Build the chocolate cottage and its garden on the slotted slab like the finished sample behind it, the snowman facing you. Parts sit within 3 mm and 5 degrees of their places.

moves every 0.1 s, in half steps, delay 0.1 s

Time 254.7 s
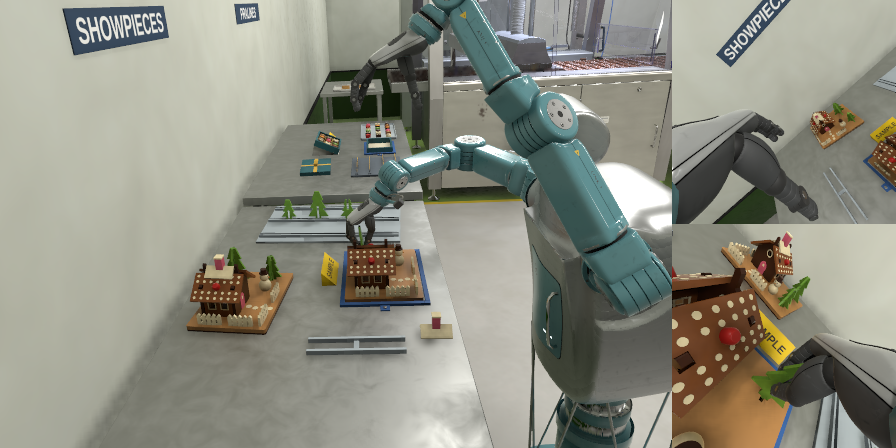C523 R510669592504600501400504499001t515539624i521555625m504555625e594616632 L523553505494600500600506496096t515512623i521394624m504394625e587561475

hold
R502500500501500504500
R504502499501500506500
R508504501502500512500
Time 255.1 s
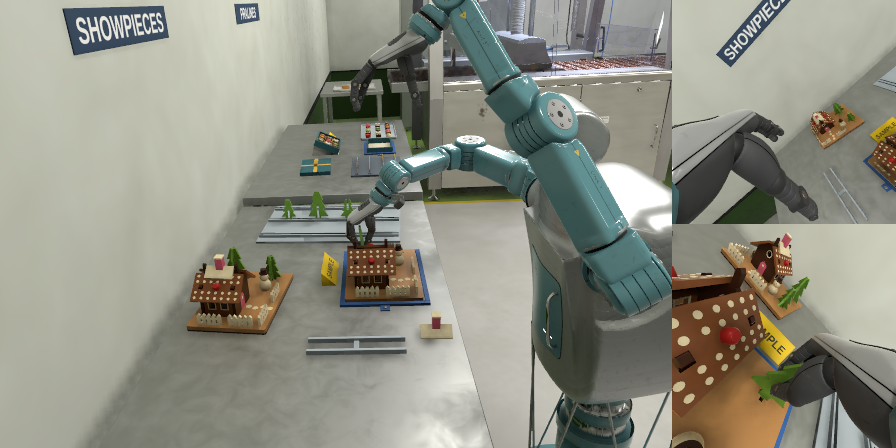C523 R510669592502600502400502499001t515539624i521555625m504555625e595617633 L523553505494600500600506496096t515512623i521394624m504394625e587561475

R510506500501500516500
R508504499501500516500
R506502499500500510500t500508498i500495498m500497498
Rt500503499i500498499m500499499
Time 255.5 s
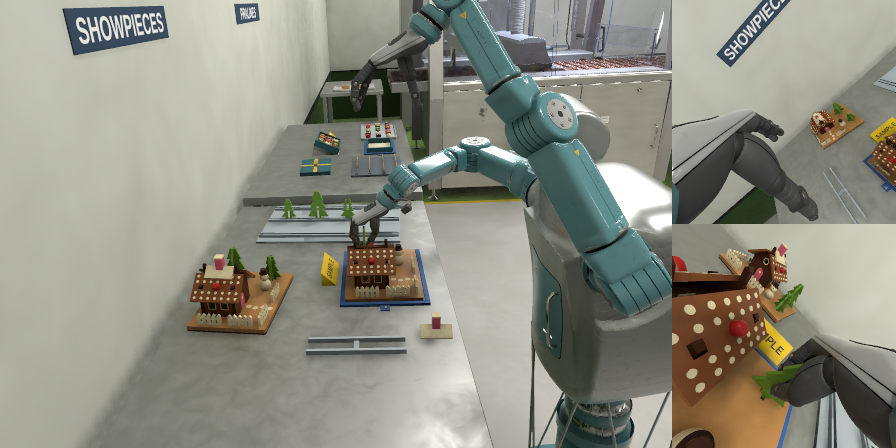C523 R511670592493600502400493499001t515539624i521555625m504555625e598618634 L523553506494600500600506496096t515512623i521394624m504394625e587561475

Rt500499500i500501500m500501500
Rt500499500i500501500m500501500
Rt500498500i500502500m500502500
Rt500498500i500503500m500503500
Rt500496500i500504500m500504500
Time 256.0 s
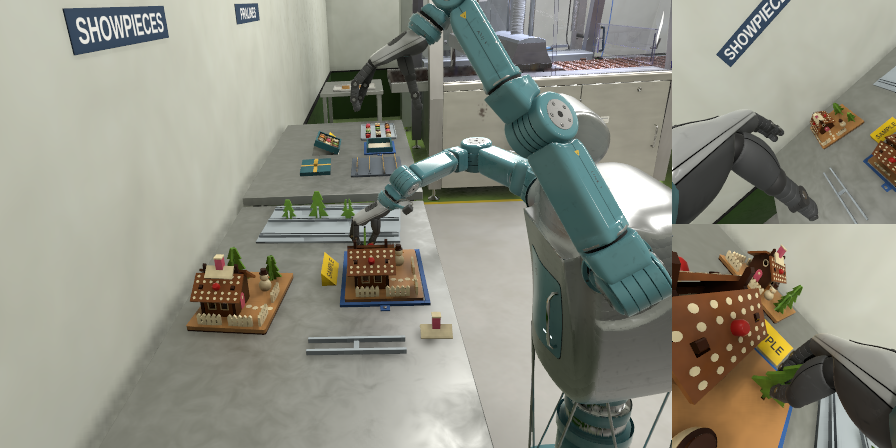C523 R512670592492600502400492499005t515536624i521557625m504557625e599618635 L523553505494600500600506496096t515512623i521394624m504394625e587561475

Rm500505500
Rm500503500
hold
hold
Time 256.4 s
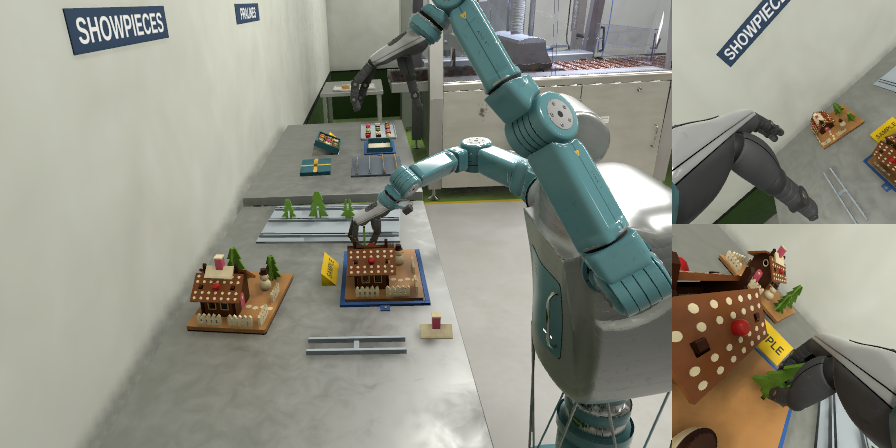C523 R512670592492600502400492499013t515533624i521561625m504561625e599618635 L523553505494600500600506496096t515512623i521394624m504394625e587561475

hold
R500498500
R500494500
R502482500
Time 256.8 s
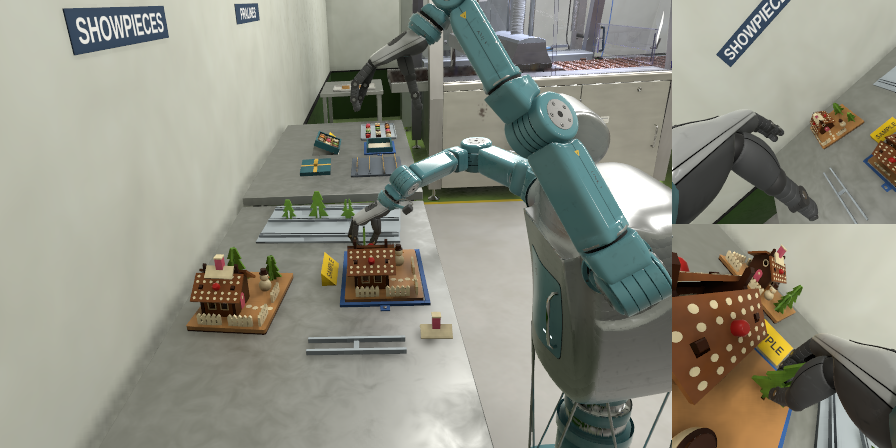C523 R512670592492600502400492499013t515533624i521561625m504561625e599618635 L523553506494600500600506496096t515512623i521394624m504394625e587561475

R504466499
R504444499e506480501
R506428499e506474499 Le500500500
R508416499
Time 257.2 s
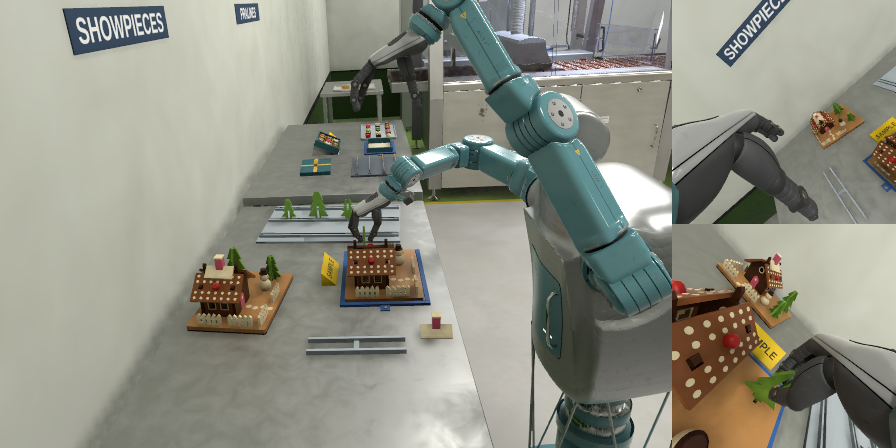C523 R512659592492600502400492499013t515533624i521561625m504561625e600615635 L523553506494600500600506495096t515512623i521394624m504394625e587561475

R508416497
R509418493500496500500
R512430484500492500500t500497500i500503500m500502500
R517452469502486500500t500492500i500508500m500508500
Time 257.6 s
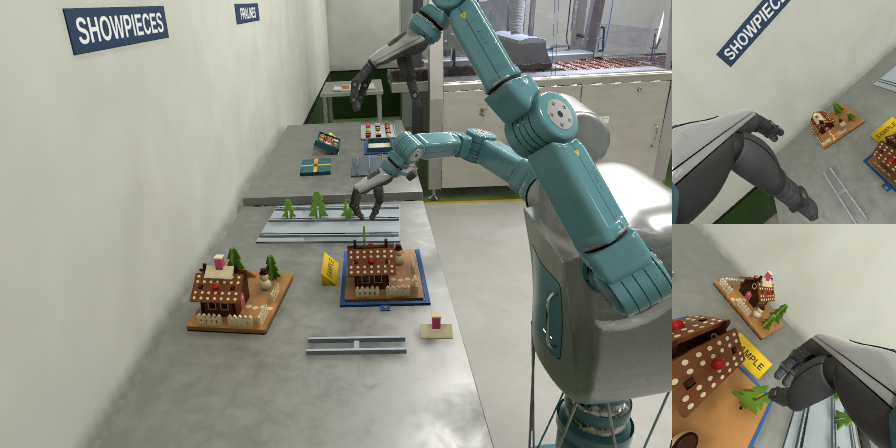C523 R514644591492600502400492497013t515533624i521561625m504561625e600612634 L523553505494600500600506496096t515512623i521394624m504394625e587561475

R520476450502478498500i500508500
R526498433502470498500
R528512425500464498500
R531520418500462498500e487494494
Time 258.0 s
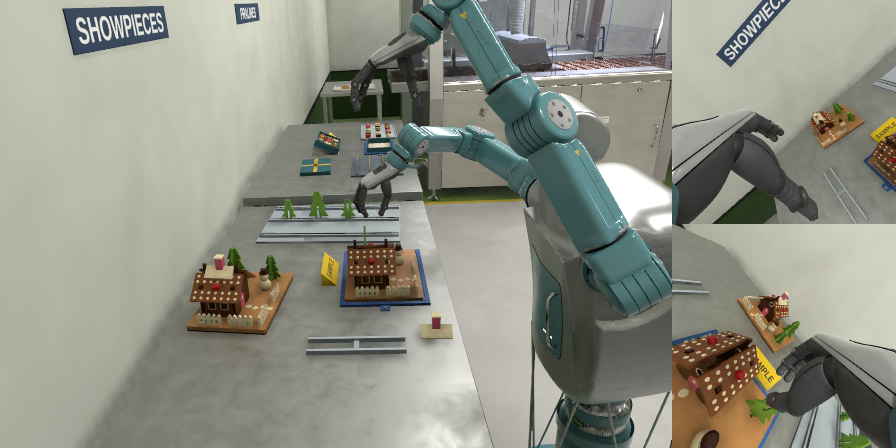C523 R520640578493600501403493477029t515525624i521569625m504569625e598610633 L523553505494600500600506496096t515512623i521394624m504394625e587561475

R531524416502460498500
R531524416502460498500
R531524418500460498500
R531524418500462498500
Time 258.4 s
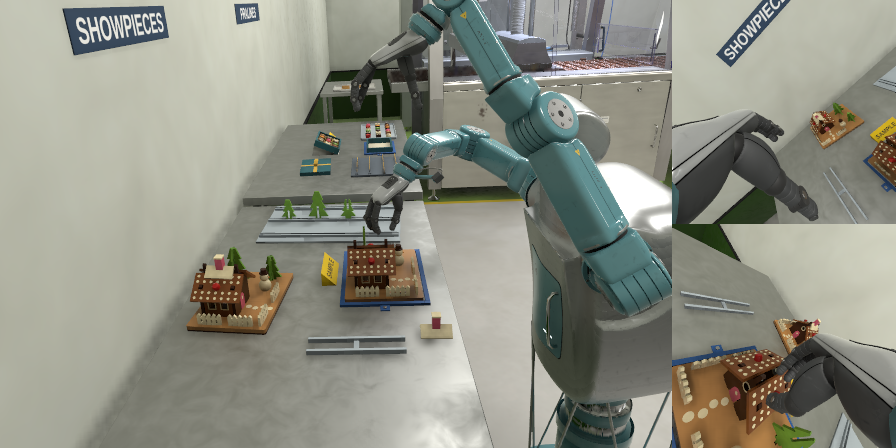C523 R525645562494600501412495453029t515525624i521569625m504569625e594609631 L523553505494600500600506496096t515512623i521394624m504394625e587561475

R531522416502460498500
R531522416501460496500e457490472
R531522416499460496500
R531522416500462498500
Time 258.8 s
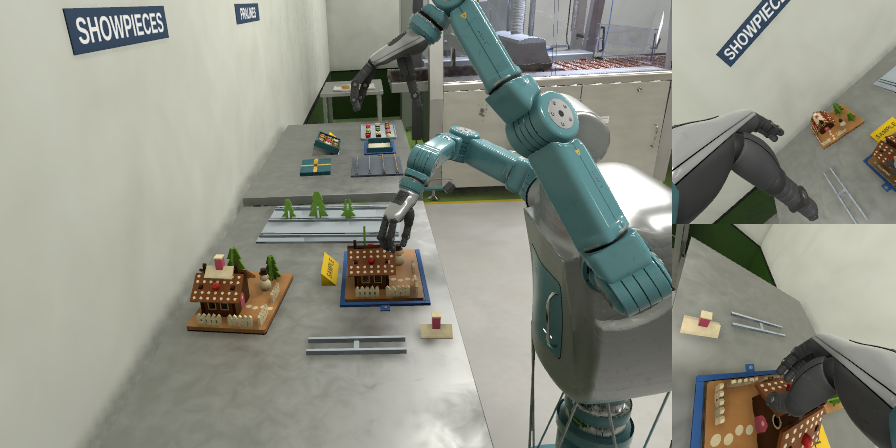C523 R532649545496600500428497430029t515525624i521569625m504569625e586608627 L523553505494600500600506496096t515512623i521394624m504394625e587561475

R531524416500462498500
R531524416502460498500
R531522418502460498500e445498448
R531522418500462498500e449498445
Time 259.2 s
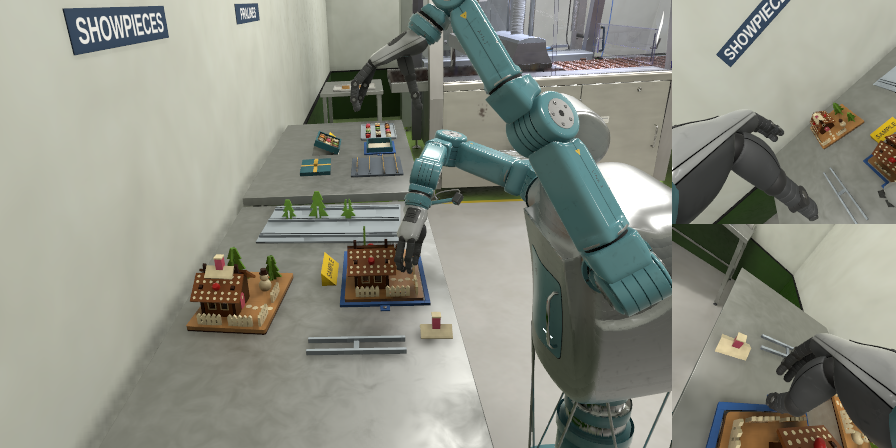C523 R538654527497600500451499413029t515525624i521569625m504569625e575608619 L523553506494600500600506496096t515512623i521394624m504394625e588561476

R531524418500462498500
R531524418500462498500
R530524422500464498500
R524530435500470498500
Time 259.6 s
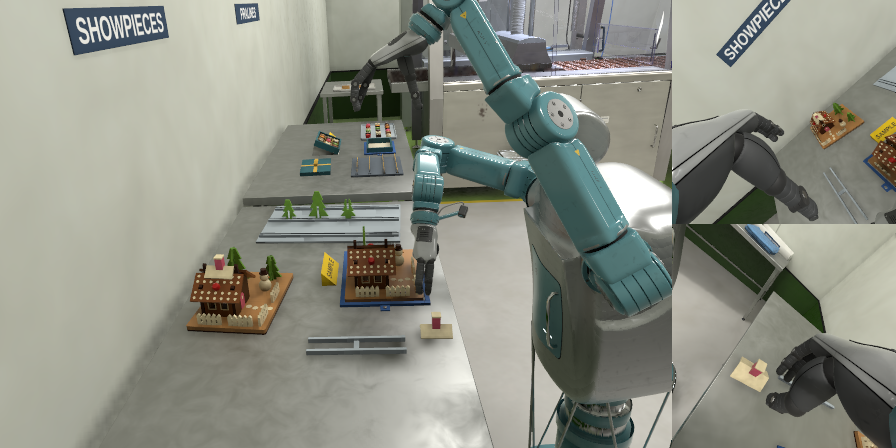C523 R545659510499600500477500403029t515525624i521569625m504569625e564608607 L523553506494600500600506496096t515512623i521394624m504394625e587561475

R518532450500476498500
R511528470500484500500
R506522485500492500500
R501514496
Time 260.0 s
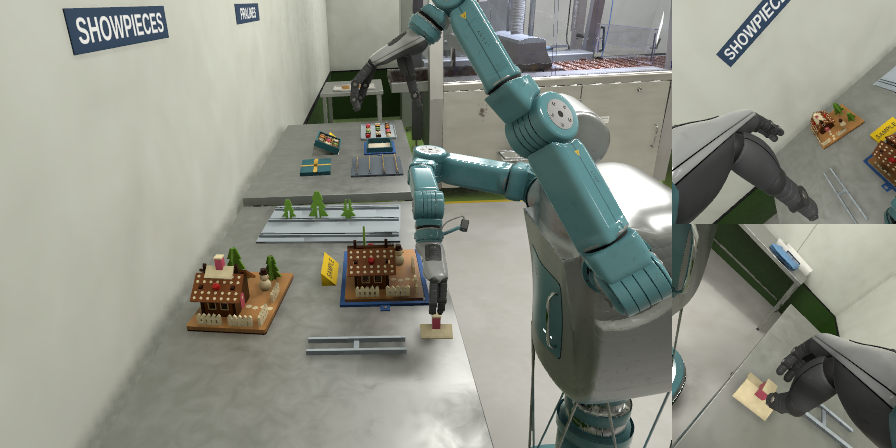C523 R548665501499600500492500400029t515525624i521569625m504569625e558613597 L523553505494600500600506496096t515512623i521394624m504394625e587561475

hold
R500502500
hold
hold
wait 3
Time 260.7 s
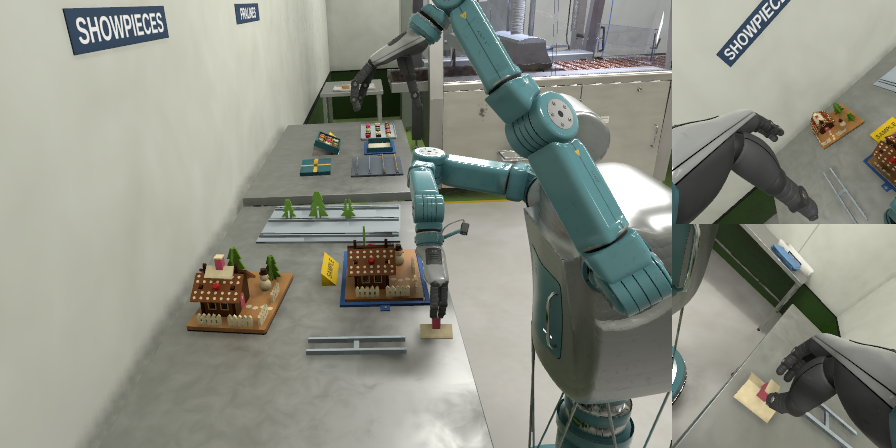C523 R548666501500600500492500400029t515525624i521569625m504569625e557614596 L523553505494600500600506496096t515512623i521394624m504394625e587561475

R500504500
R500514500e500500500
R502524500
R500528500
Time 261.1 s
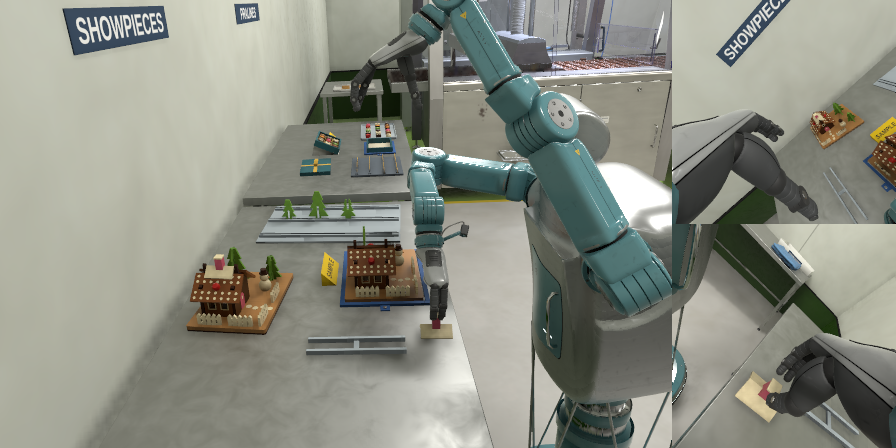C523 R548669501499600500492500400029t515525624i521569625m504569625e557614596 L523553506494600500600506496096t515512623i521394624m504394625e588561475

R500528500
R500520500
hold
R500502500
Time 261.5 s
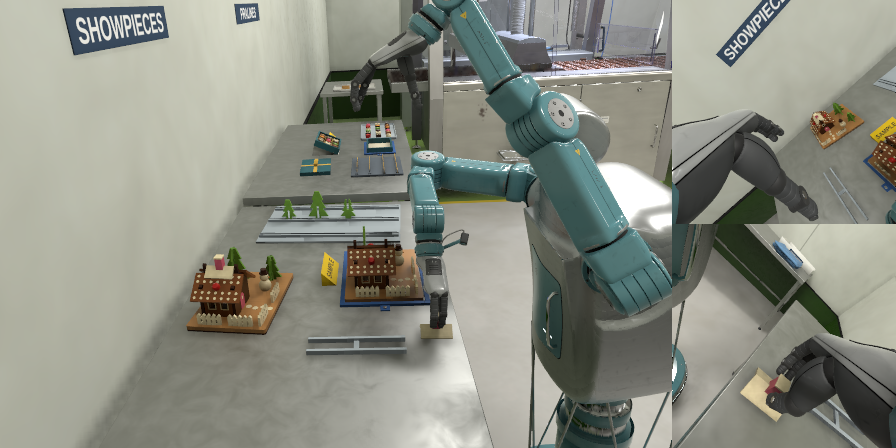C523 R549673501500600500492500400029t515525624i521569625m504569625e557617596 L523553506494600500600506496096t515512623i521394624m504394625e588561475

hold
Rt500506500i500495500m500494500
Rt500512500i500490500m500489500
Ri500489500m500489500
Rt501503499i500498499m501499499
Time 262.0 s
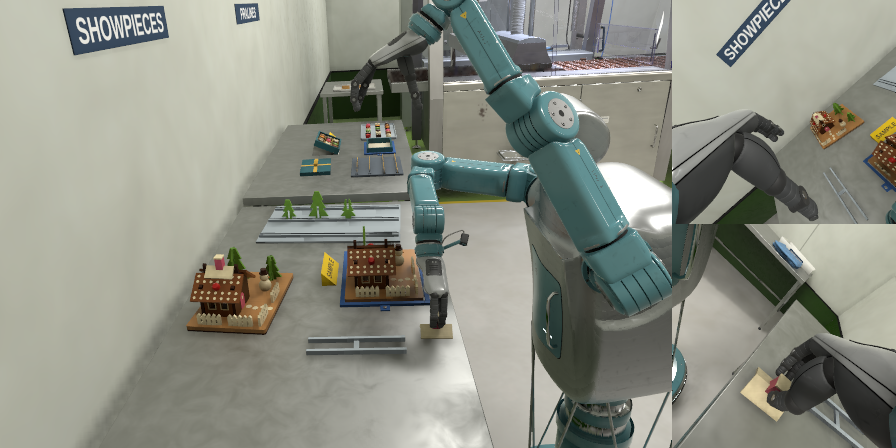C523 R548673501500600500492500400019t515530625i521565625m504564626e557617596 L523553506494600500600506496096t515512623i521394624m504394625e588561475

Rt501507497i500497498m501499498
Rt502513496i500495498m501497498
Rt501512496i499494498
R500498500i499493498
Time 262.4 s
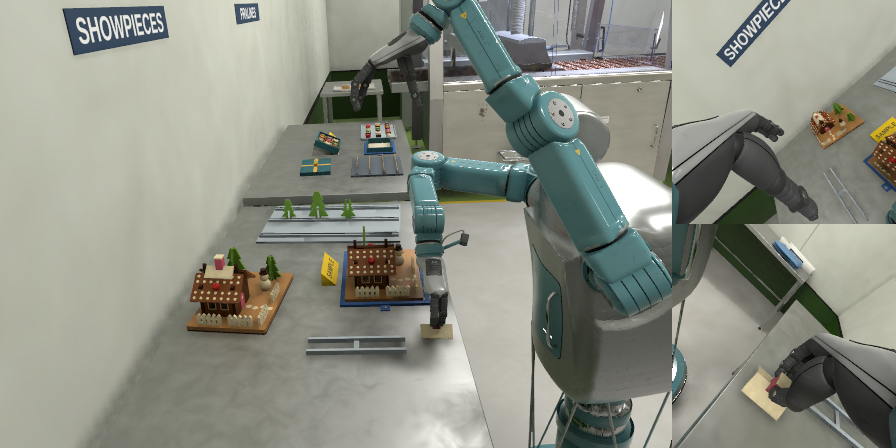C523 R548673501500600500492500400014t515533624i521562625m504562625e557617596 L523553506494600500600506496096t515512623i521394624m504394625e588561475

R500492500i499492498m500495498
R500486500i500492498
R500480500
R500478500
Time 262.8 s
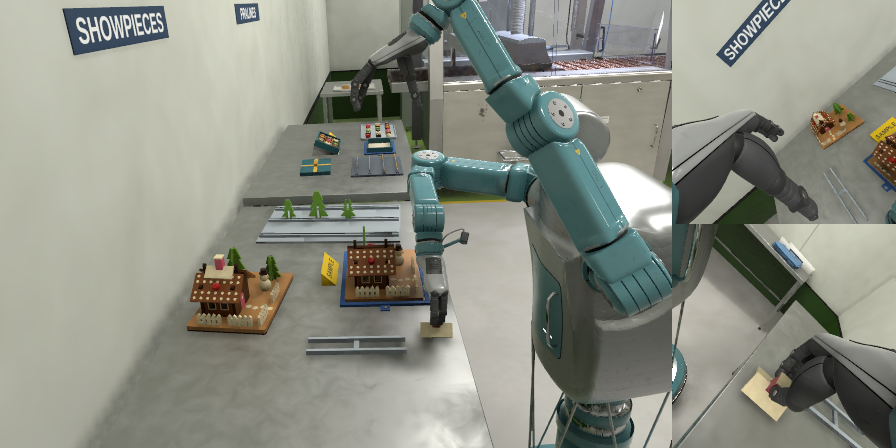C523 R548671501500600500492500400013t515534624i521562625m504562625e557615596 L523553505494600500600506496096t515512623i521394624m504394625e588561475

R500482500
R500490500
hold
hold
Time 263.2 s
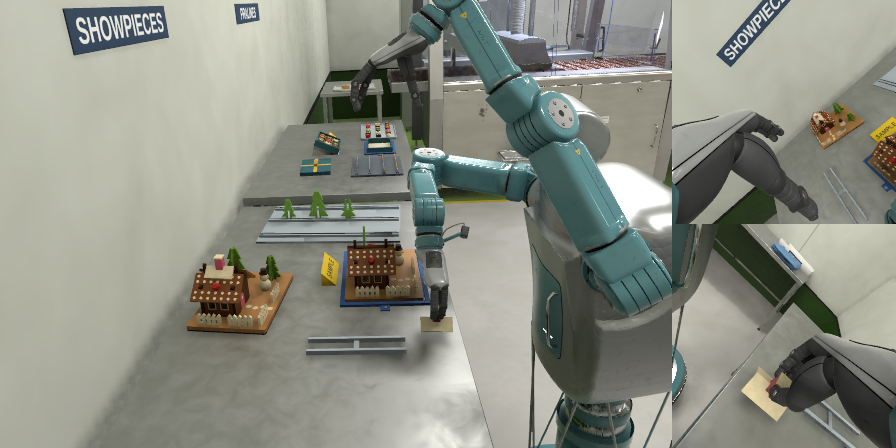C523 R548668501500600500492500400013t515533624i521562625m504562625e557614596 L523553505494600500600506496096t515512623i521394624m504394625e588561475

hold
R500498502
R497496505
R490486516
R484478529
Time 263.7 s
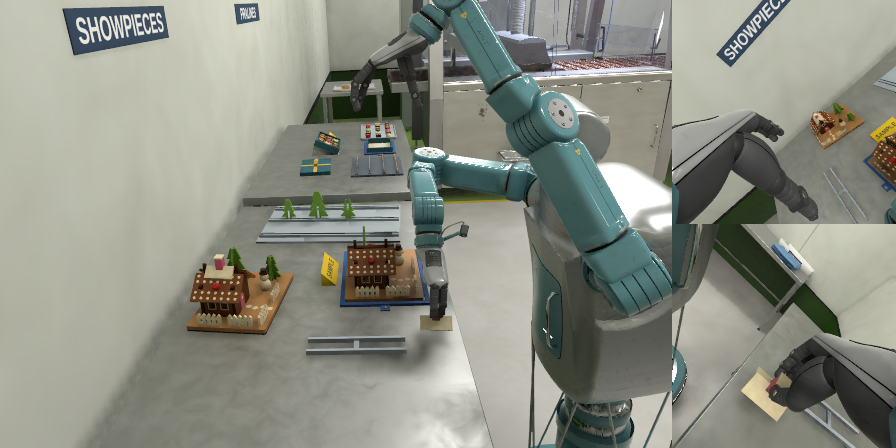C523 R548668501500600500492500400013t515533624i521562625m504562625e557614596 L523553505494600500600506496096t515512623i521394624m504394625e588561475

R473466547500498500500
R462458565
R455450576498498498500e535488553
R454448582498498498500
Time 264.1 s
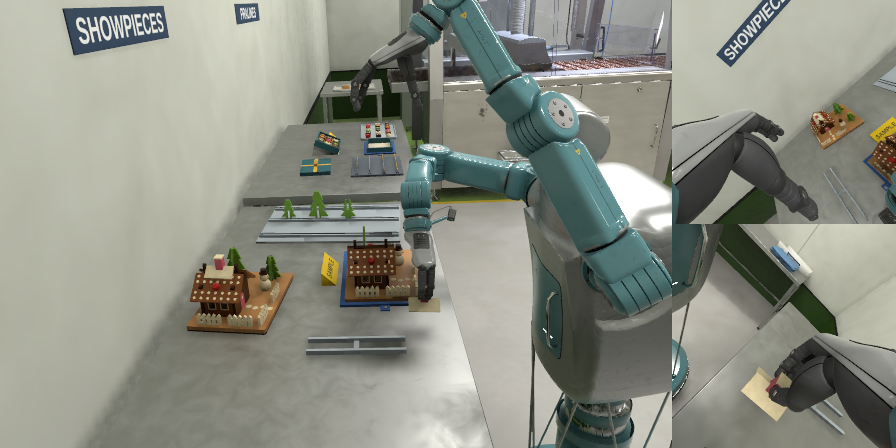C523 R542660512500600500493500400013t515533624i521562625m504562625e561613604 L523553505494600500600506496096t515512623i521394624m504394625e588561475

R452446583
R450448583500496500500
R451448585
R451448585500498500500
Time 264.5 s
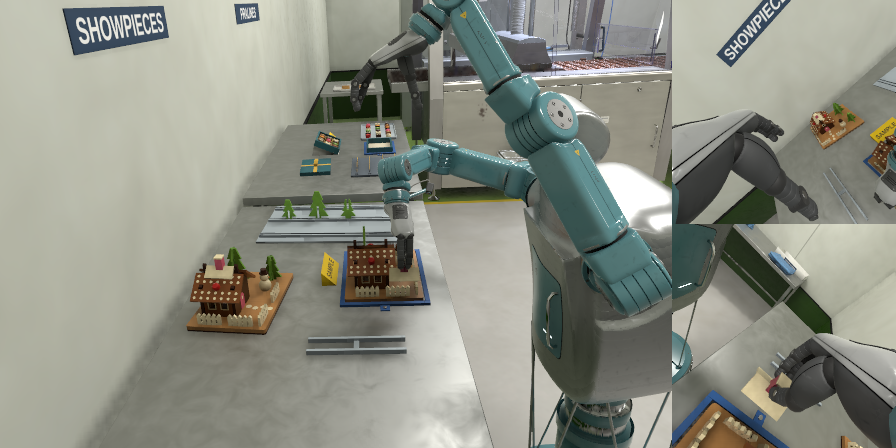C523 R532649530500600498495498400013t515533624i521562625m504562625e568612613 L523553505494600500600506496096t515512623i521394624m504394625e587561475

R453448584500498500500
R452448583500498500500e511484508
R452454581500498500500e507482503
R455462574500498500500
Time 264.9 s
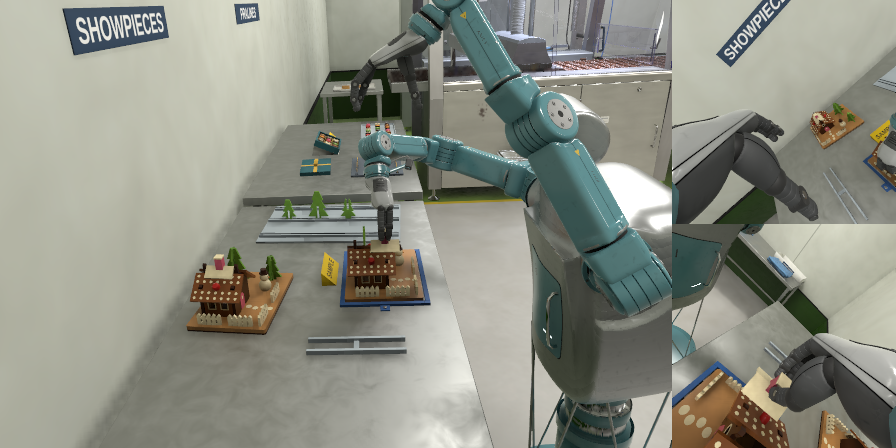C523 R522638547500600497497497400013t515533624i521562625m504562625e572611616 L523553505494600500600506496096t515512623i521394624m504394625e587561475

R465484560500498500500
R474508543500498500500
R484528527
R492538513
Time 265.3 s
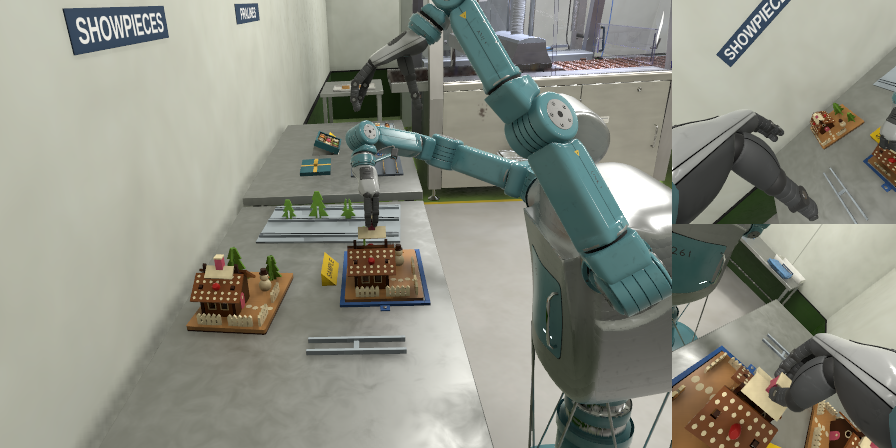C523 R516636559500600497498497400013t515533624i521562625m504562625e572610616 L523553506494600500600506496096t515512623i521394624m504394625e587561475

R497534505
R500524500
R500512498
hold
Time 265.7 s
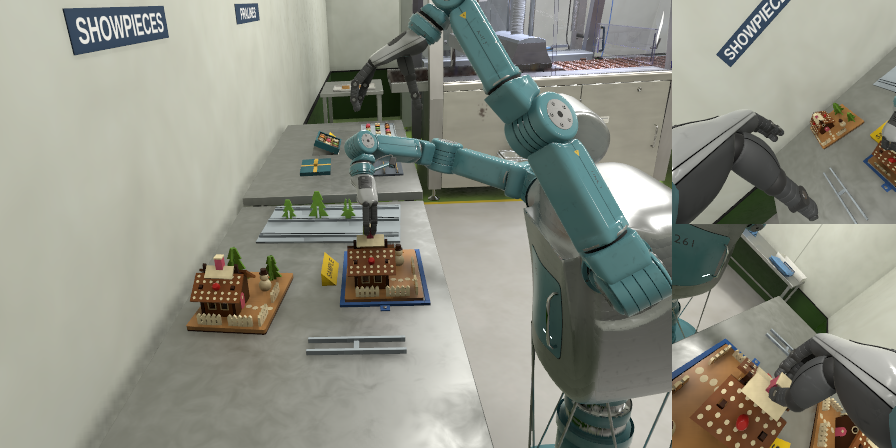C523 R515643560500600497498497400013t515533624i521562625m504562625e572613617 L523553506494600500600506496096t515512623i521394624m504394625e587561475

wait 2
R502502500
R502506500
R500508500
R500508500
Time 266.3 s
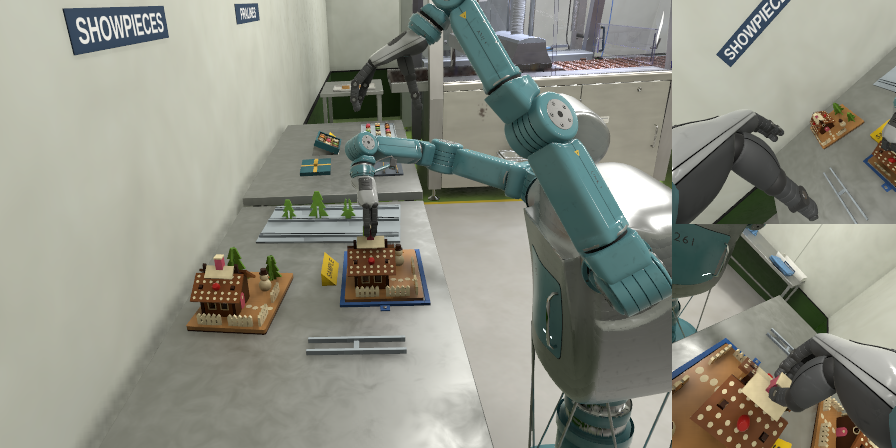C523 R515643560500600497498497400013t515533624i521562625m504562625e572614617 L523553505494600500600506496096t515512623i521394624m504394625e587561475

R500508500
R500510500
R500508500t500511497
R500506500
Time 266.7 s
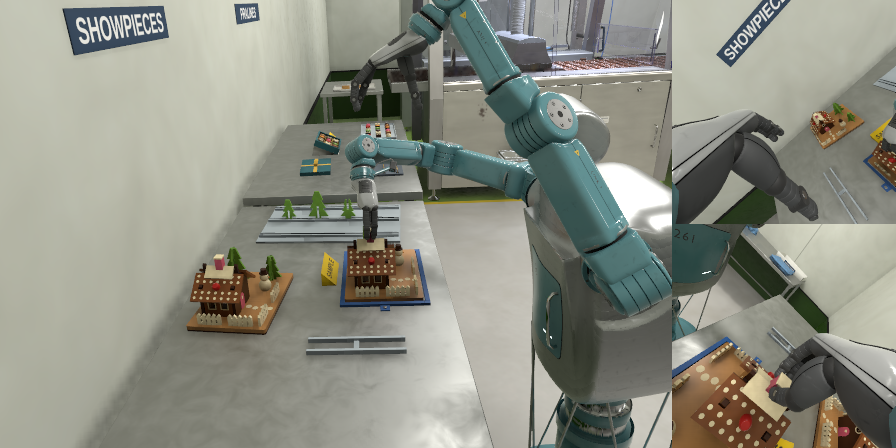C523 R515645560500600497498497400013t515533624i521562625m504562625e572614617 L523553505494600500600506496096t515512623i521394624m504394625e587561475

hold
hold
hold
R500502500
R500504500
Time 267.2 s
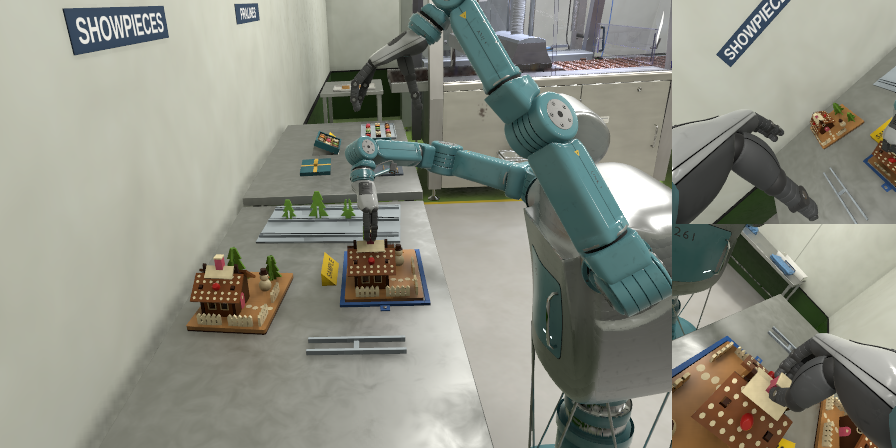C523 R515646560500600497498497400013t515533624i521562625m504562625e572615617 L523553505494600500600506496096t515512623i521394624m504394625e587561475

R500504500
R500504500t500508498i500495498m500497499
Rt500503499i500498499m500499499
Rt500499500i500501500m500501500
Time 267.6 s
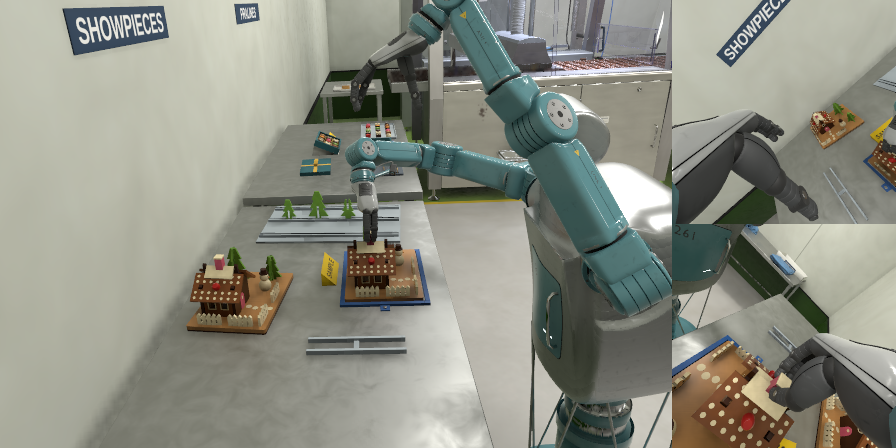C523 R515647560500600497498497400013t515533624i521562625m504562625e572615618 L523553505494600500600506496096t515512623i521394624m504394625e587561475

Rt500499500i500501500m500501500
Rt500498500i500502500m500502500
Rt500498500i500502500m500503500
Rt500494500i500506500m500506500
Rt500494500i500505500
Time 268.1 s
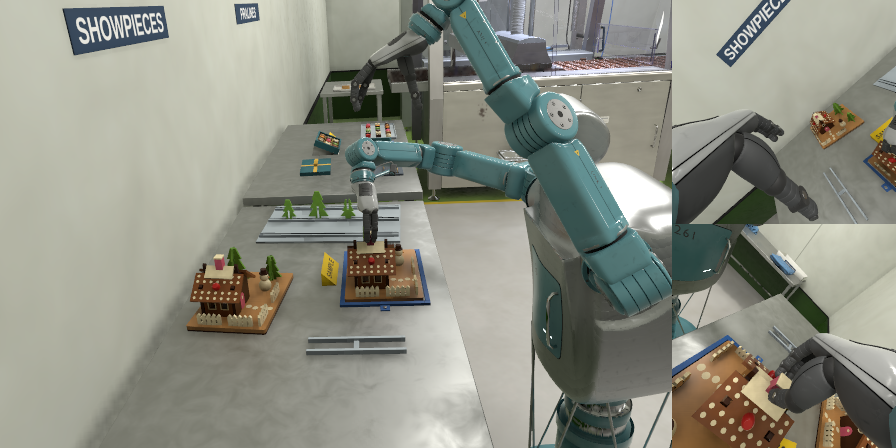C523 R515647560500600497498497400018t515531624i521564625m504564625e573615618 L523553506494600500600506496096t515512623i521394624m504394625e587561475

hold
hold
hold
hold
hold
